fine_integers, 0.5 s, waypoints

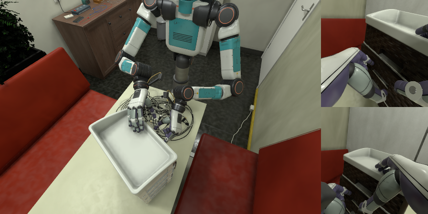R 596 62 309, 38 52 -76, 90 -1 44, 93, tips 15 -10 122, 21 103 119, 4 105 123, -12 106 119, -28 102 98. L 591 111 213, 56 -52 -64, -68 -73 0, 47, tips 15 -3 122, 15 -92 122, 7 -37 87, -8 -32 78, -18 -32 70. Camera 851 256 826, -53 -28 -80, -44 90 -2
59602,6236,30904,-19177,-21603,-10569,9310,1496,-1009,12193,2127,10342,11905,395,10513,12289,-1249,10647,11928,-2836,10151,9841,59111,11119,21344,24192,-9436,11250,4692,1495,-259,12235,1506,-9243,12158,669,-3660,8670,-840,-3161,7796,-1817,-3219,7023

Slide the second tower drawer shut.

59628,6266,30455,-19172,-21476,-10426,9310,1481,-970,12204,2128,10337,11907,393,10506,12291,-1450,9843,12202,-2837,10149,9843,59820,10864,21362,24199,-9413,11266,4607,1493,-268,12236,1504,-9145,12158,670,-3667,8685,-865,-3091,7713,-1769,-3261,7048
